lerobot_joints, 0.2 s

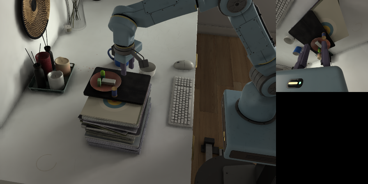R joints -19 29 -6 83 -20 81 14, 584 140 1080, -1 0 -100, 42 91 -1, 34. Torso joints 510. Base. Camera 426 976 1773, 9 -73 -68, -99 -16 3
{"j1.pos": -18.7, "j2.pos": 28.9, "j3.pos": -5.7, "j4.pos": 83.2, "j5.pos": -20.3, "j6.pos": 81.2, "j7.pos": 14.5, "grip.pos": 47, "t1.pos": 509.7, "forward.pos": 0.0, "left.pos": 0.0, "turn_left.pos": 0.0}

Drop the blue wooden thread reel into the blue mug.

{"j1.pos": -17.5, "j2.pos": 34.7, "j3.pos": -7.0, "j4.pos": 79.4, "j5.pos": -17.6, "j6.pos": 78.3, "j7.pos": 19.3, "grip.pos": 47, "t1.pos": 509.7, "forward.pos": 0.0, "left.pos": 0.1, "turn_left.pos": 0.0}
